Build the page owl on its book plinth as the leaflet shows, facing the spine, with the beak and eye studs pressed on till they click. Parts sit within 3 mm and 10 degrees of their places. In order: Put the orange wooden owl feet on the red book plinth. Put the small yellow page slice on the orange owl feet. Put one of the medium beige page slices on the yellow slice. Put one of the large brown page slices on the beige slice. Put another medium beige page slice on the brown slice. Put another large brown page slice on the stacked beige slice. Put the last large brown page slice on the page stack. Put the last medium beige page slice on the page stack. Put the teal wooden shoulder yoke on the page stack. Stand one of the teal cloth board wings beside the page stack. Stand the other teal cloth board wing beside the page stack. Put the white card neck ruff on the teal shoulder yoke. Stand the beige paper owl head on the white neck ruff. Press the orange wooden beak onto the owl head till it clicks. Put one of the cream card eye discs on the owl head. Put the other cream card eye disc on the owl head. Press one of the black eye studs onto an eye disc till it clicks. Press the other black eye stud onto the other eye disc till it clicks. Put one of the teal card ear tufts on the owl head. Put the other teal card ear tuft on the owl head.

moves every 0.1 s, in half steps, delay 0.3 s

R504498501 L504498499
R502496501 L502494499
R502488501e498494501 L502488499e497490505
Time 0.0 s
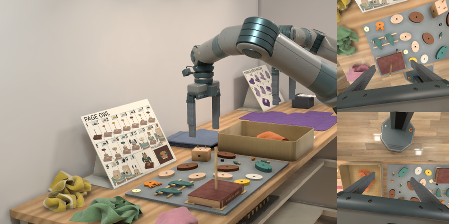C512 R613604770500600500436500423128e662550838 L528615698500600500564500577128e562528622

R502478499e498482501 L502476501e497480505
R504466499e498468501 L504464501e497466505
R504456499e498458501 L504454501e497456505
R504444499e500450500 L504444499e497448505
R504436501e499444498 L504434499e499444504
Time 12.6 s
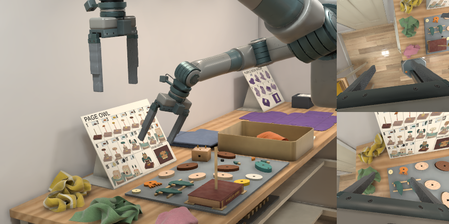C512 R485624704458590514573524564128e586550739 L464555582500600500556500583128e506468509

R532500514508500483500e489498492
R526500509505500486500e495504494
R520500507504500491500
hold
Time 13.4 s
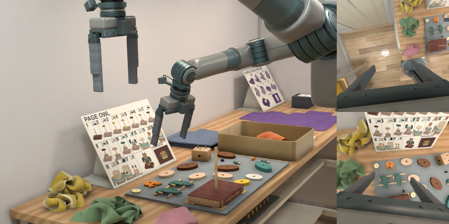C512 R496625710478595524574500567128e583550737 L464555582500600500556500583128e506468509

R504496501
R507494500
hold
hold
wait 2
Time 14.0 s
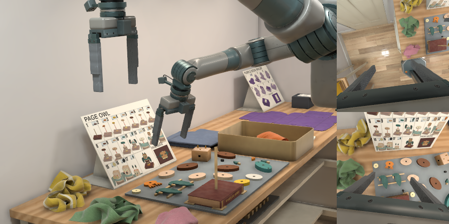C512 R497625710478594525575500567128e584550737 L464555582500600500556500583128e506468509

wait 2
R495498506
R483500512500500500460
R454504530500500500460
R429516547500500500460
R413544557500500500479
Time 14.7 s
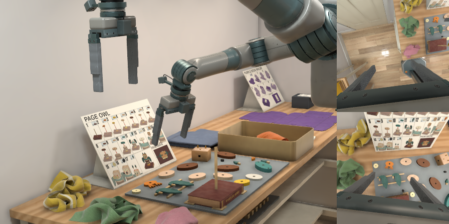C512 R496625710478595524574500567128e584550738 L464555582500600500556500583128e506468509

R415576556
R437610543
R462628526500500503500
R486628512
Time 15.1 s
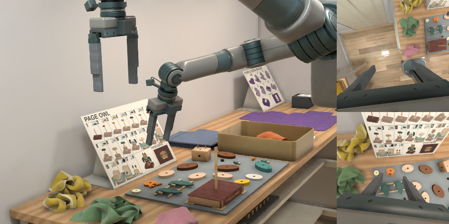C512 R484629718479595524575499567072e578550732 L464555582500600500556500583128e506468509

R499614504
R504580501
R504550501
R503520500
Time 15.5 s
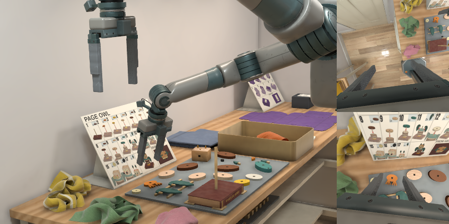C512 R476650722479595524575500567072e572561721 L464555582500600500556500583128e506468509

hold
hold
hold
R504500501
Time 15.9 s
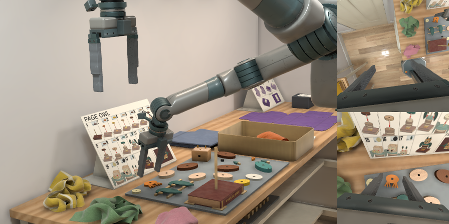C512 R477659722478595524574500567072e572567716 L464555582500600500556500583128e506468509

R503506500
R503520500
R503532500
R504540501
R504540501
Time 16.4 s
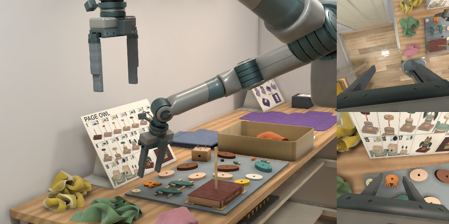C512 R477660722478595524575500567072e572567716 L464555582500600500556500583128e506468509

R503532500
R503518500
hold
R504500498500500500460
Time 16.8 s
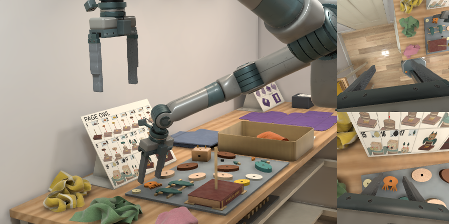C512 R477666722478595524574500567072e571571712 L464555582500600500556500583128e506468509

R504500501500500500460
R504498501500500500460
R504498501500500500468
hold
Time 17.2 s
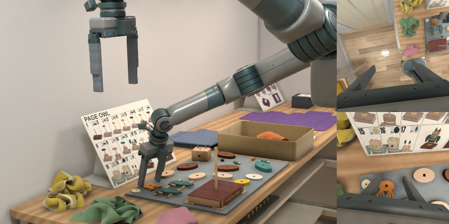C512 R477669722478595524575500567061e570572710 L464555582500600500556500583128e506468510

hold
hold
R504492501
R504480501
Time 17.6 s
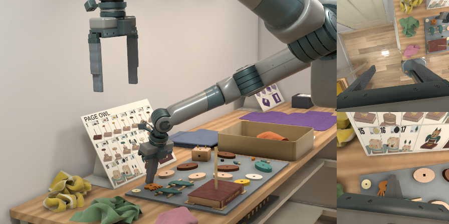C512 R477669722479595524574500567000e570572710 L464555582500600500556500583128e506468510

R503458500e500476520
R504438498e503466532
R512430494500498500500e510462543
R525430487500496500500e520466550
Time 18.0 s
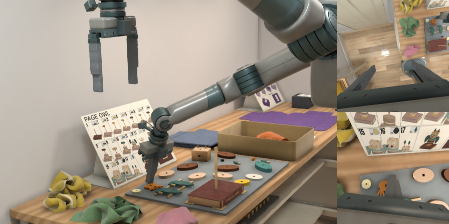C512 R477668723479595524575500567000e570571710 L464555582500600500556500583128e506468510

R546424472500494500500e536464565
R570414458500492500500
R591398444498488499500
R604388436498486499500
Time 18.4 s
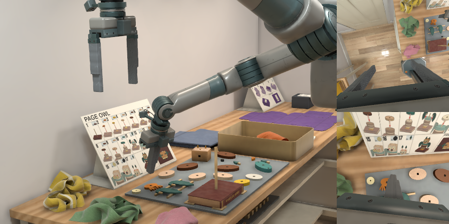C512 R479656721478594524574500568000e573565719 L464555582500600500556500583128e506468509

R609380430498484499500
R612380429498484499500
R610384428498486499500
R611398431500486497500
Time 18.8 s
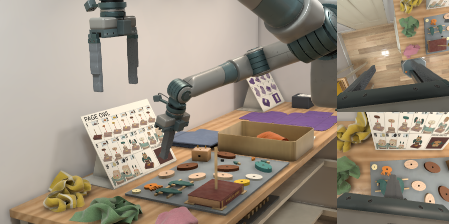C512 R494639711476594523569500573000e583558733 L464555582500600500556500583128e506468509

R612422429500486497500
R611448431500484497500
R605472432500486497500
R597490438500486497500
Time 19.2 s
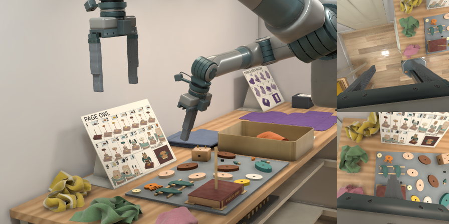C512 R512620699473594520562500579000e591549743 L464555582500600500556500583128e506468509

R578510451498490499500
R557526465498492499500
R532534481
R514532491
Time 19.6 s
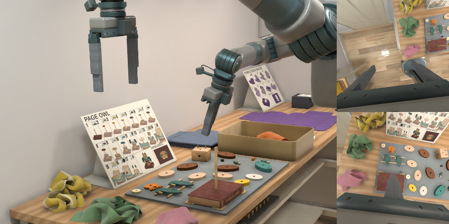C512 R529615688472594518555500584000e595548746 L464555582500600500556500583128e506468510

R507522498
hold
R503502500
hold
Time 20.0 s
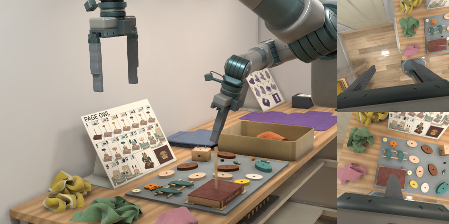C512 R535621685472594517553500585000e597552746 L464555582500600500556500583128e506468510

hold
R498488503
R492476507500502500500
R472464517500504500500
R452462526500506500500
